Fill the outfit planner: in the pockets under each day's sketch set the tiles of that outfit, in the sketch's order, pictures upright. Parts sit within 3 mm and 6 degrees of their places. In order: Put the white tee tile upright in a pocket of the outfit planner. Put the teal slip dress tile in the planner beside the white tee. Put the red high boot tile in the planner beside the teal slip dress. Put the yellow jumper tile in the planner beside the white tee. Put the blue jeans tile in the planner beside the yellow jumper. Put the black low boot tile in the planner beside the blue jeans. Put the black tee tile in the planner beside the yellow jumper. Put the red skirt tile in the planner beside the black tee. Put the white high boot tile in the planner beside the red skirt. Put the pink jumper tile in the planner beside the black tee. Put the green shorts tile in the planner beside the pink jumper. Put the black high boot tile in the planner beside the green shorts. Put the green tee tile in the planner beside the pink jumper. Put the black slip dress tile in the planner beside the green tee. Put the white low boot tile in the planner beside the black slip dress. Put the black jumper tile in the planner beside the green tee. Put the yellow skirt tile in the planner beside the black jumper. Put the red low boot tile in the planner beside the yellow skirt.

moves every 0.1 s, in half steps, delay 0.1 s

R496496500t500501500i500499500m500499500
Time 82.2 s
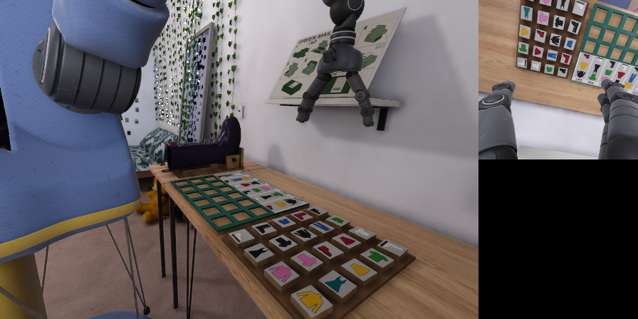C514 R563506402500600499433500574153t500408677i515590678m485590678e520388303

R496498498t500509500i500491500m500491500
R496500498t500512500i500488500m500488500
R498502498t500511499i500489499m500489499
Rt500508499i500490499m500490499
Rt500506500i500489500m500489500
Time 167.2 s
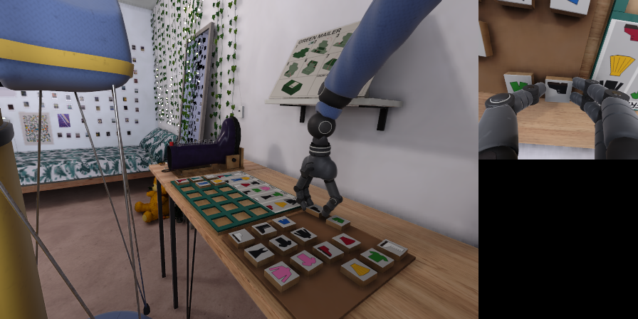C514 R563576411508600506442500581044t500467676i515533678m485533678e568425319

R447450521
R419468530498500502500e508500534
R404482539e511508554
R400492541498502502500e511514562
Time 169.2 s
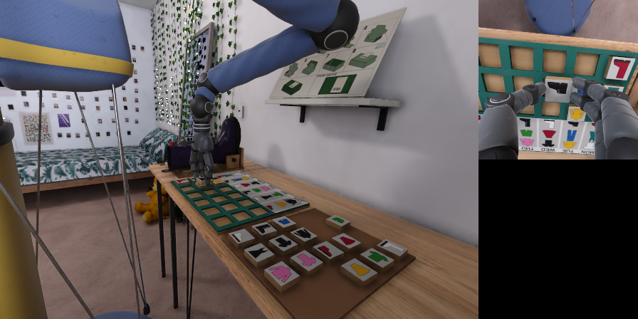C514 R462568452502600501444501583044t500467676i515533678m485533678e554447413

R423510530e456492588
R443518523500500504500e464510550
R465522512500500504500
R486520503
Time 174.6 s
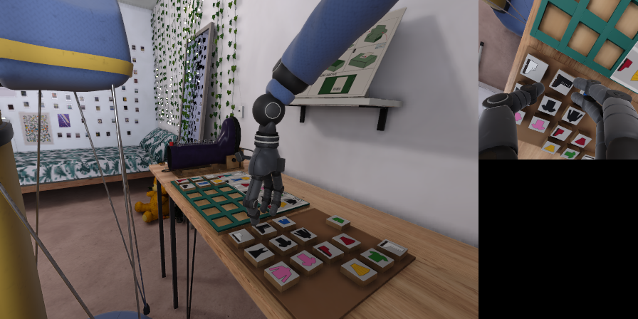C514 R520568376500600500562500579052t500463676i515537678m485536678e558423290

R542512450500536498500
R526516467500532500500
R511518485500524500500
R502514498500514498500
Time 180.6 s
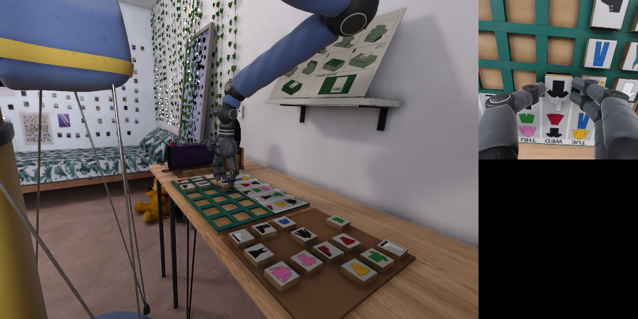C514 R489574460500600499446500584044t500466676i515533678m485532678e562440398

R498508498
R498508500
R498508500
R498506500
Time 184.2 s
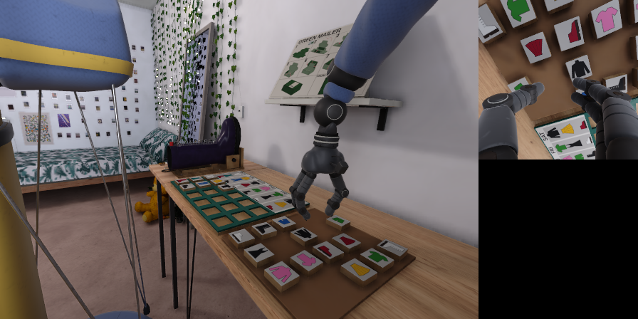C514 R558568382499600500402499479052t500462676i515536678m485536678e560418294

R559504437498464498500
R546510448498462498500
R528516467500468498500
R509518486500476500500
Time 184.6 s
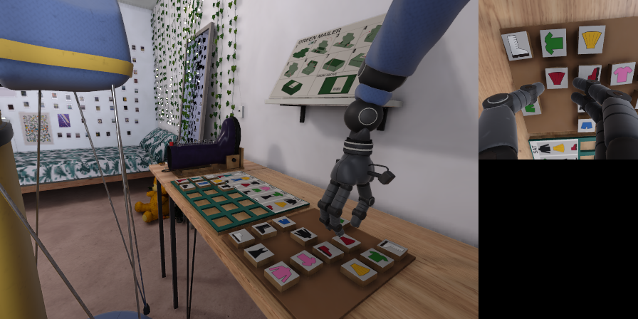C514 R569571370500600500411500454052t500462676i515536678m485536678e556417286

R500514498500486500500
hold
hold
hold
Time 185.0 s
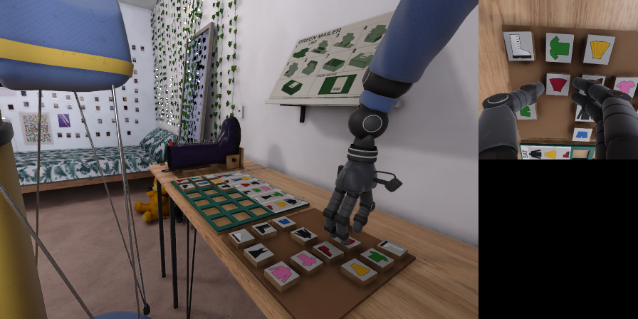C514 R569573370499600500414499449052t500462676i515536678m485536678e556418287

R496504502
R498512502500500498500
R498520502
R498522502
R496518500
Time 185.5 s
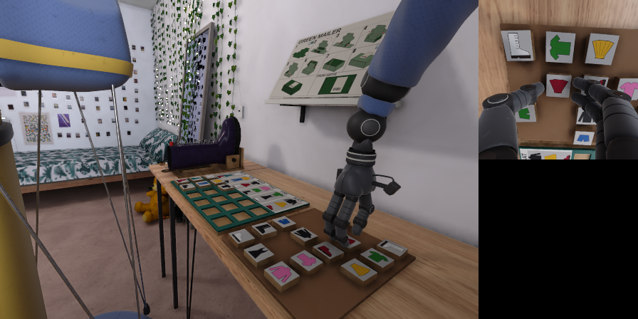C514 R569577370500600500414500449052t500462676i515536678m485536678e557420289

R496512500
hold
Ri500501500
Rm500502500
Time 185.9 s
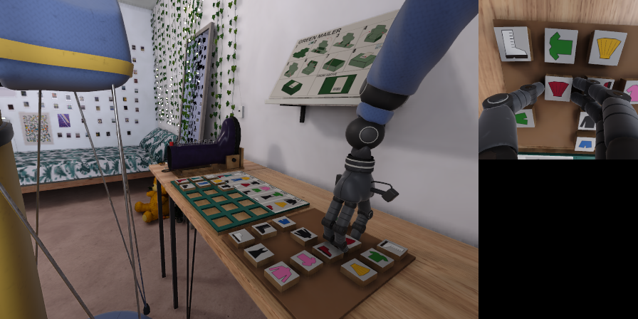C514 R569579370500600500414500449051t500462676i515535678m485535678e557421290

Rm500503501
Ri500502501
Rm500503501
Rt500501500i500499500m500500501
Rt500505500i500495500m500495500
hold
R498498500t500499500i500495500m500494500
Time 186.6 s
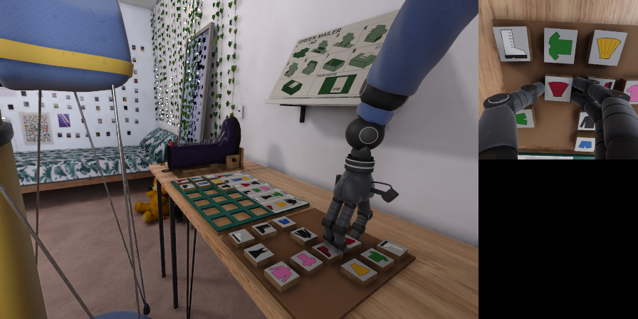C514 R569579370500600500414500449047t500464677i515534678m485533678e557421290

Rt500506499i500496499m500495499
Rt500515496i500490497m500490497
Rt500523493i500485495m500485495
R498488500t500522493i500485496m500484495e502492504
R496476500t500523493i500484496m500483495e500486498
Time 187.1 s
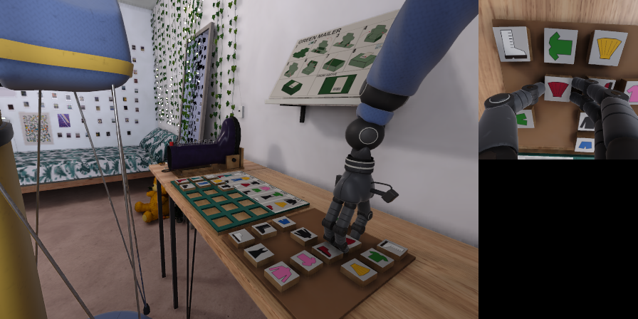C514 R569579370500600500414500449044t500465676i515532678m485532678e558420290

R486458511500504500500e498486494
R471448521500510500500e498488494
R452454538500520500500t500522493e505498512
R431470557500528500500e516506533
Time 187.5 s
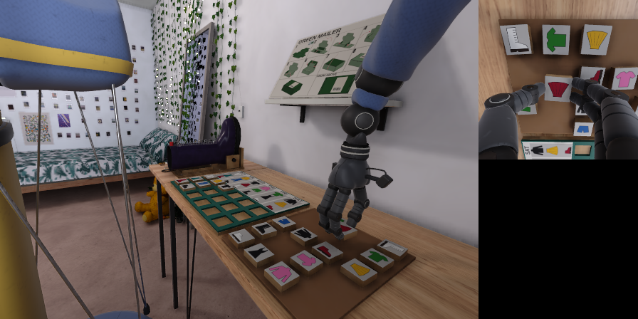C514 R564570375500600500410500456044t500466676i515532678m485532678e557417289

R419484568498532500500
R415492570498534500500
R415498568500534502500
R415498568502534502500e523520571
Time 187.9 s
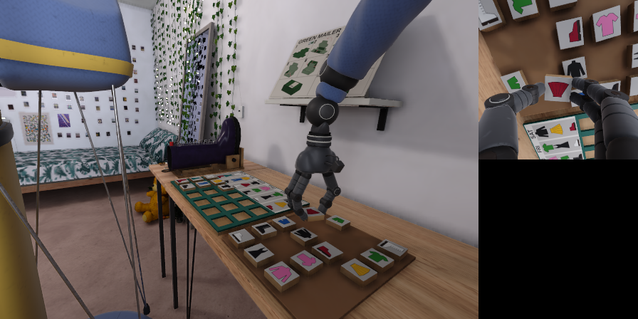C514 R546568390500600499402500480044t500466676i515532678m485532678e563421302

R415498566500534500500e526520579
R415496568500534500500e524522583
R413498570500534502500e520528587
R415498570500534502500e516530591
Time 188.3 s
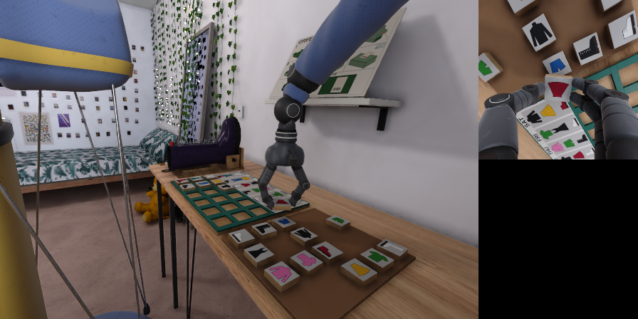C514 R528568405500600499400500506044t500466676i515532678m485532678e569426322

R415496568500534502500e513528596
R415496566500534500500e509530600
R415498568500534500500e505532604
R415498568500534500500e499532608
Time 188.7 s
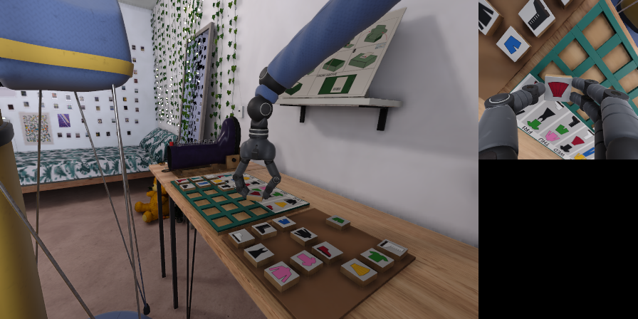C514 R510568420500600499405500531044t500466676i515532678m485532678e571433346

R415496570502534502500e491530609
R417498568502534502500
R415498568500534500500
R415498568500534500500
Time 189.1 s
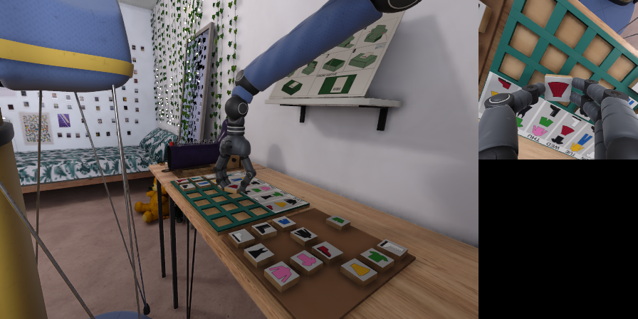C514 R493568435500600500416500555044t500466676i515532678m485532678e568440372

R419500566500534500500e471530605
R427504558500534500500e468526596
R440510547500534500500
R454520536502534500500
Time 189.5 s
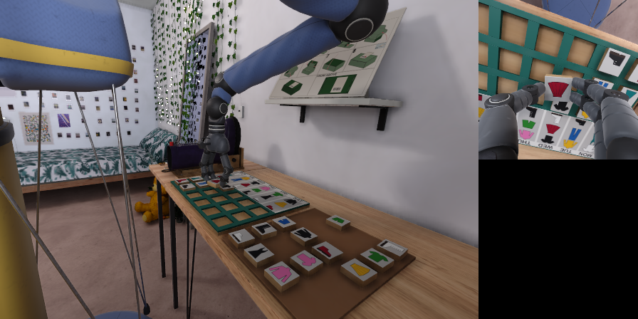C514 R477570448500600499433501574044t500466676i515532678m485532678e562447394

R473522519502526500500
R490520504500518500500
R498512500500510500500
hold
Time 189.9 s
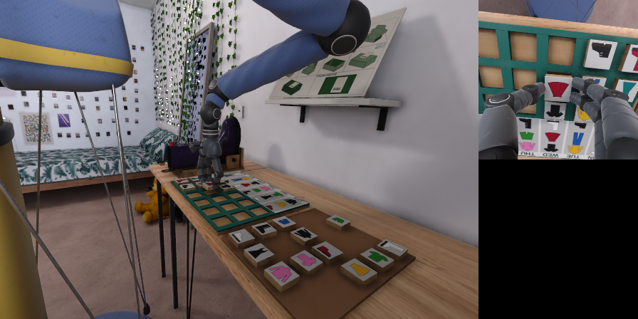C514 R474574451500600499445501584044t500466676i515532678m485532678e559452397

hold
R498502500502502500500
R498506500
R498506500
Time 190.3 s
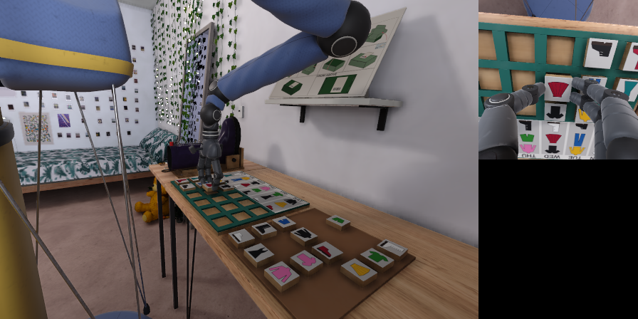C514 R474575451500600500446500584044t500466676i515532678m485532678e559453396

R498506500
R498506500
R498506500
R498506500
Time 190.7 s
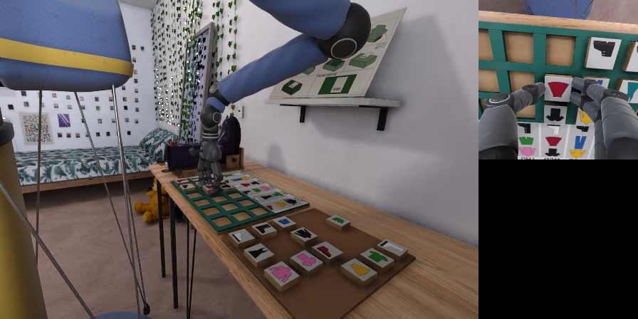C514 R474577451500600500446500584044t500466676i515532678m485532678e559454395

R498504500
hold
hold
R496490500
R496482500
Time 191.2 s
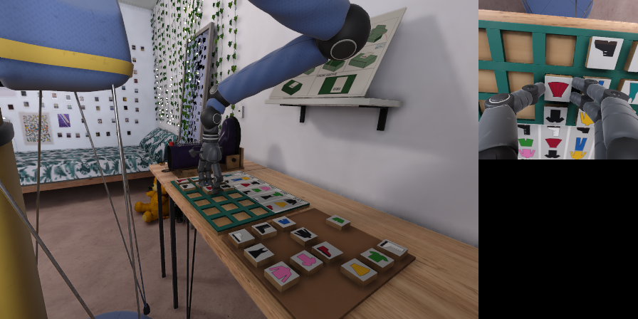C514 R474578451500600500446500584044t500466676i515532678m485532678e559454395

R498482500
R498488500
R498492500
hold
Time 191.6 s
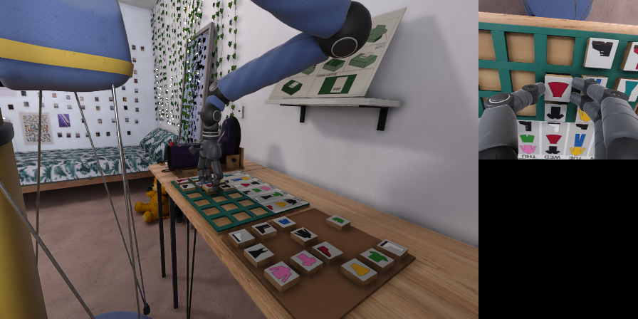C514 R474575451500600500446500584044t500466676i515532678m485532678e559453395

hold
hold
R498502500498500500500
R498504500
R498504500
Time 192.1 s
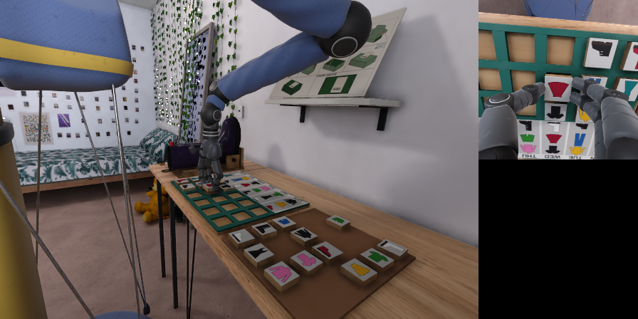C514 R474575451500600500446500584044t500466676i515532678m485532678e559453396

R498504500e500498500
R498506500
R498506500
R496504498
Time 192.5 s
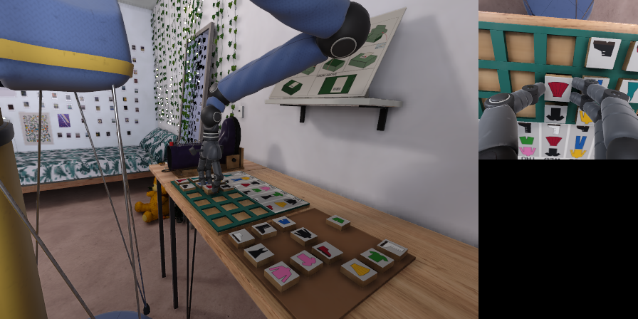C514 R474577451500600499446500584044t500466676i515532678m485532678e559453396

R496502500
R498500500
hold
hold
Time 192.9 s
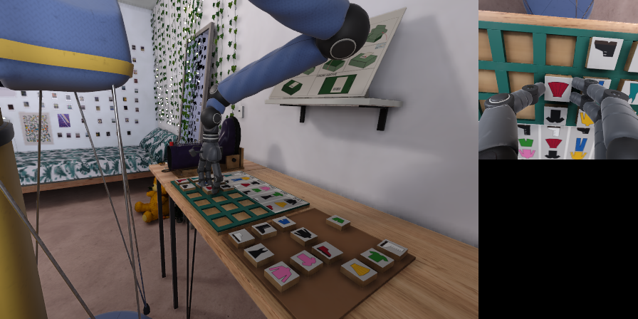C514 R474578451500600499446500584044t500466676i515532678m485532678e559454396

hold
Rt500511497i500491498m500491498
Rt500501500i500499500m500499500
Rt500499500i500501500m500501500
Rt500498500i500503500m500503500
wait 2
R498492500m500502500
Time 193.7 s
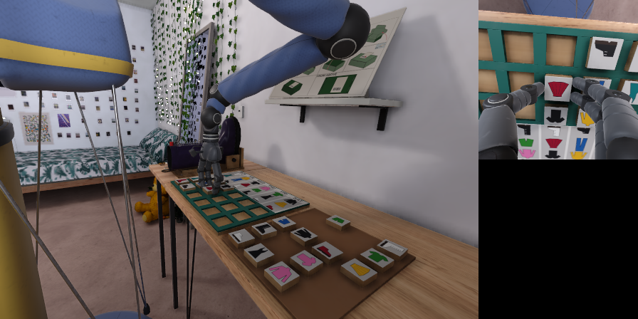C514 R474578451500600500446500584050t500463676i515536678m485535678e559454396

R498480500
R506466494500502498500i500501500
R523456483500508498500
R544458466500514500500
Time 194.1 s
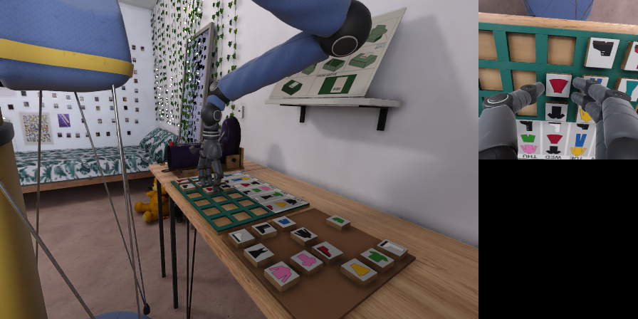C514 R476573450500600500447500585051t500463676i515536678m485536678e561449394

R568472451500522500500t500499500e537462402
R581486442500528500500e535466384
R583494440498530500500e530474376
R583498440498528500500e522478375
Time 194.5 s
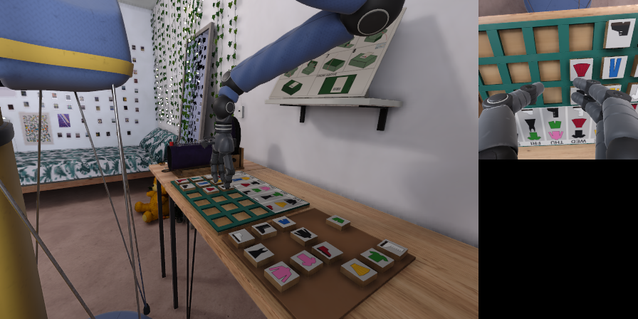C514 R491568438500600500463500593052t500462676i515536678m485537678e568442371

R583498440500528500500e514476375
R585496440500530498500e510474375
R585496440500530498500e504474380
R585498440500528500500e499472384
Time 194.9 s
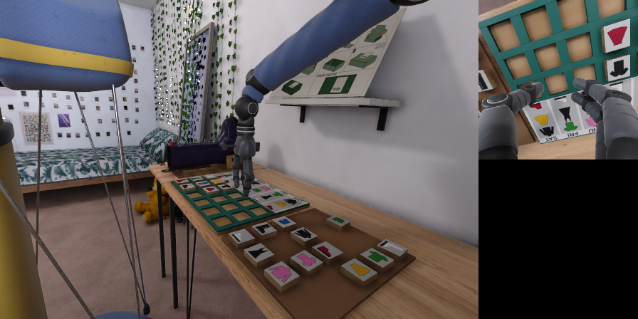C514 R510568425500600499485501599052t500462676i515537678m485537678e570437345

R583498440500528500500
R583496440500528498500
R583498440500528498500
R585498440500530500500e482478407
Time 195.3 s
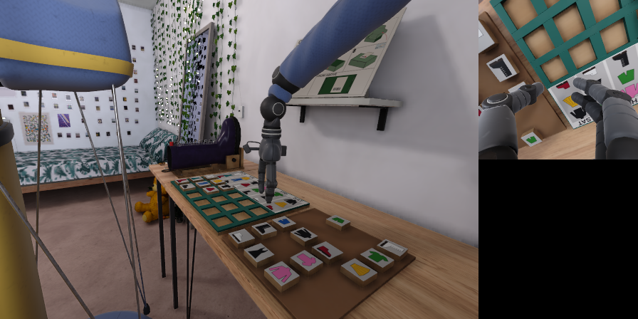C514 R529568412500600499506501600052t500462676i515537678m485537678e568432322

R583498440500530500500e482474413
R583496440500528498500e480476421
R583498438500528498500e478478423
R585496440500528498500
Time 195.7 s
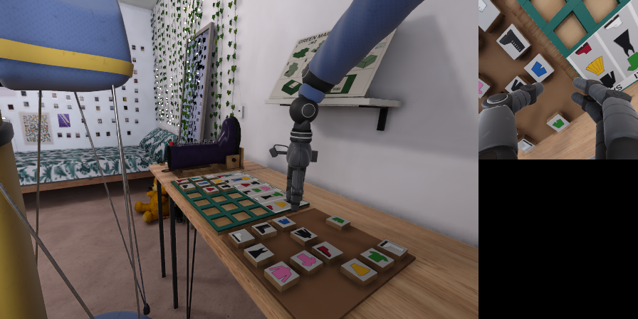C514 R548568398500600499528501596052t500462676i515537678m485537678e563427305

R585496440500530500500
R583496440500530500500
R583498440500528498500
R583498440500528498500e484484463
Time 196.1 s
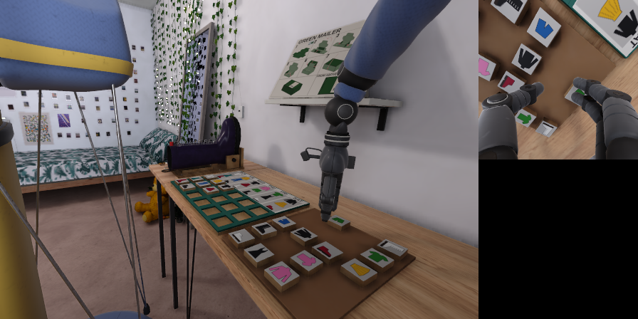C514 R567568385499600500549501587052t500462676i515537678m485537678e558424292

R583496440500528498500
R581496442500530498500
R574500446500530498500
R564504453500528498500
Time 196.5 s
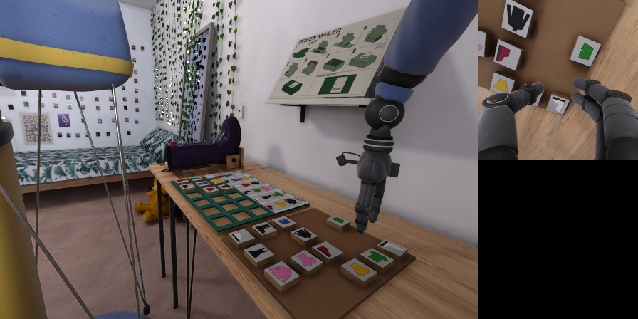C514 R585568371500600500567501574052t500462676i515537678m485537678e555422286

R548510464500528498500
R529516477500524498500
R512518491500518498500
R502512500500510498500
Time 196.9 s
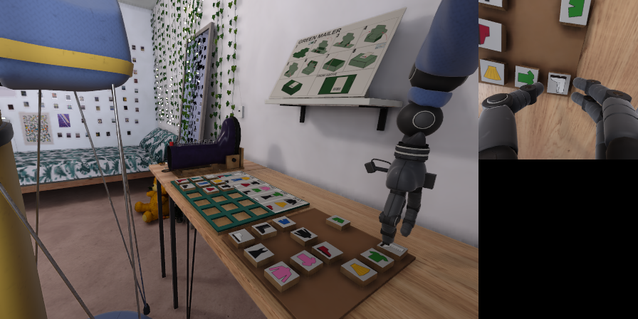C514 R595571364500600500580500560052t500462676i515537678m485537678e555423285

hold
hold
R496496500500500500500
hold
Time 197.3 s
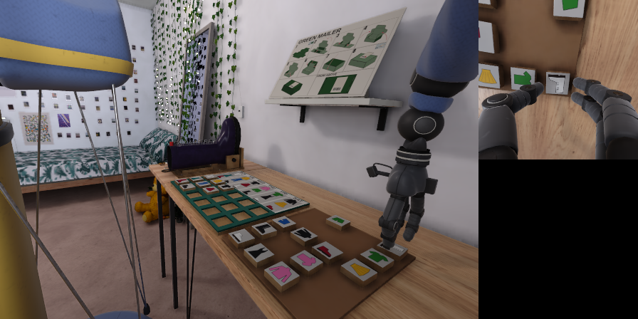C514 R595573365500600500582500558052t500462676i515537678m485537678e555424285

R496500500
R496508500
R496516500
R498520500
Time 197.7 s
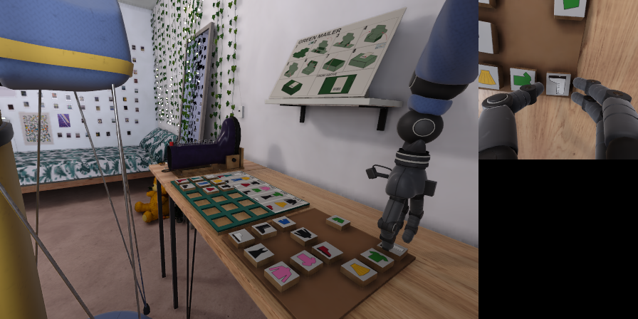C514 R595575365500600500582500558052t500462676i515537678m485537678e555425286

R498520500e507506514
R496514500
R498506500
hold
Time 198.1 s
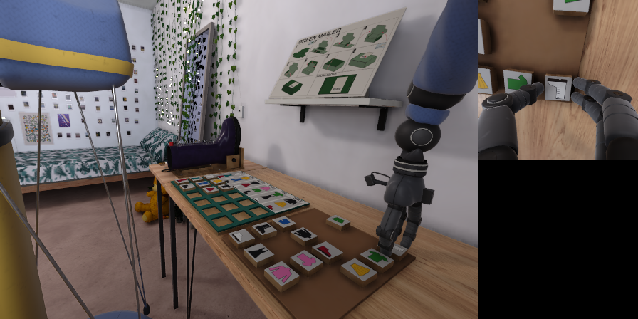C514 R595579365500600500582500558052t500462676i515537678m485537678e556425288

hold
hold
Rt500504500i500495500m500495500
hold
Rt500504500i500495500m500495500
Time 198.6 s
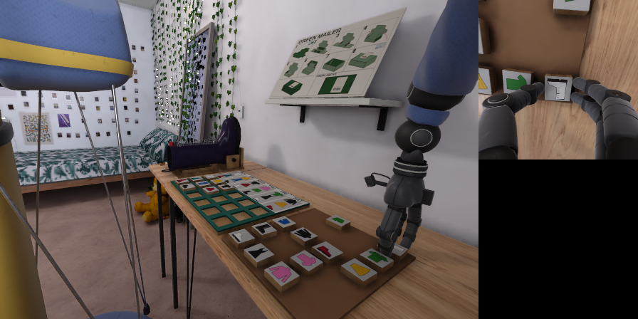C514 R595579365500600500582500558048t500464676i515534678m485534678e556426288

Ri500498499
Rt500512497i500492498m500492498
Rt500520494i500486496m500486496
R496490500t500522493i500484496m500484495
R496476500i500482495m500482495
